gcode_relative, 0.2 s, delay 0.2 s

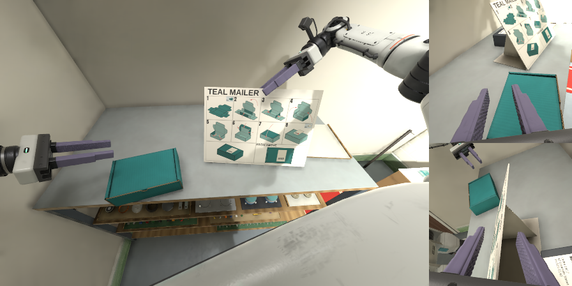R 532 -359 1059, 1 81 -59, 81 -35 -46, 56. L 522 190 972, 23 -88 -42, -97 -26 0, 40. Base. Head -20 49. Camera 144 -27 1319, 62 -23 -75, -34 -94 0

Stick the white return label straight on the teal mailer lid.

T1 G91 G1 X-0.1 Y-0.4 Z-0.2
